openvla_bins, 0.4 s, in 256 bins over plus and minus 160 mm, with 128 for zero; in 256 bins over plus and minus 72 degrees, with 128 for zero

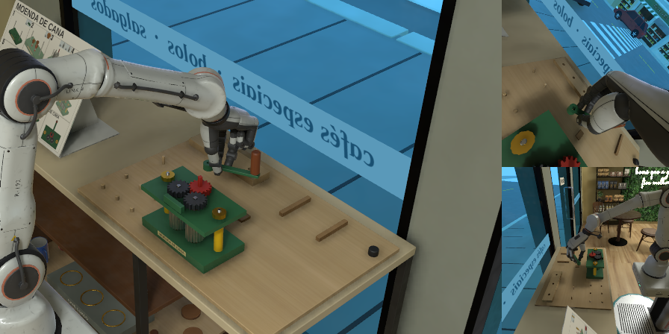R -70 -10 1832, -3 83 56, 39 -51 77, 10, tips 21 48 177, 35 78 178, 9 80 178, -14 60 80, -31 59 72. Base. Camera 1176, 5 -82 -57

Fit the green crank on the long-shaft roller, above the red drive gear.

123 115 81 130 93 102 0 128 128 128 128 128 128 128 128 128 128 128 128 128 128 128 128 128 128
